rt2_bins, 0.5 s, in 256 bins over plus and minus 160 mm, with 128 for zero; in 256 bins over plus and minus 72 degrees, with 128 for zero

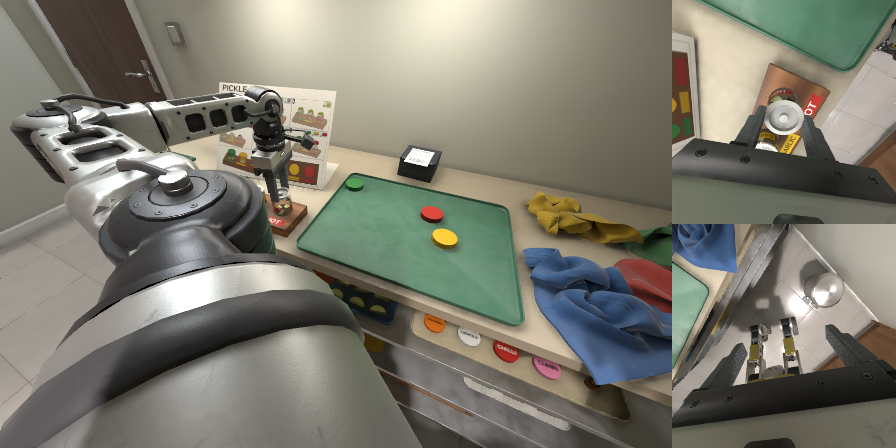R 372 -156 316, 0 0 -100, 0 -100 0, 110. L 187 600 94, 0 0 -100, -67 -74 0, 50. Base. Head 63 42. Camera 79 74 438, 34 66 -67, 89 -46 0

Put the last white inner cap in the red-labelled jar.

0 128 128 128 128 128 128 0 128 128 121 128 128 128 103 128 128 128 128 128
